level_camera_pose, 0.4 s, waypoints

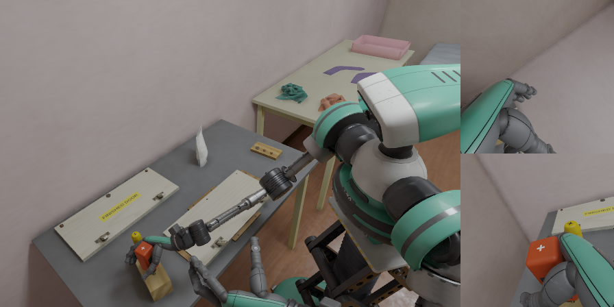R -310 805 472, -58 49 -65, -76 -2 65, 63, tips 15 6 124, 21 87 125, 4 81 125, -12 87 122, -27 89 109. L -22 462 297, -35 -8 93, 94 -1 35, 96, tips 15 12 123, 21 -106 124, 4 -106 125, -13 -107 122, -28 -104 102. Base. Camera 970, -2 61 79, 100 3 0
R423701368442549435424498565063t500500500i500500500m500500500r500500500l500500500 L495616324465492593594499535096t500500500i500500500m500500500r500500500l500500500 B500500500

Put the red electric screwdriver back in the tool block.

R422701368442549435424498565074t500495500i500503501m500510500r500503500l500503499
